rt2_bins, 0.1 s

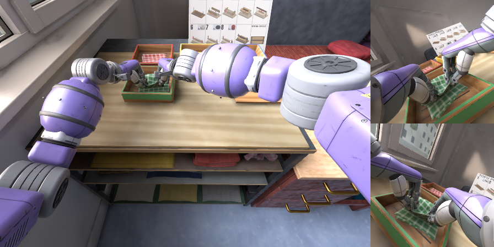R 725 97 58, 21 33 -92, 91 27 31, 0, tips 15 44 124, 22 53 126, 2 50 125, -13 47 122. L 720 162 57, 27 -30 -92, -94 12 -32, 0, tips 14 -40 125, 22 -51 126, 3 -49 127, -13 -47 122. Base. Head 0 50. Camera 196 0 436, 64 0 -77, 0 -100 0

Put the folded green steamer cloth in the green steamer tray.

0 128 128 128 128 128 128 255 128 128 128 128 128 128 128 128 128 128 128 128 128 128 128 128 128 128 255 128 128 128 128 128 128 128 128 128 128 128 128 128 128 128 128 128
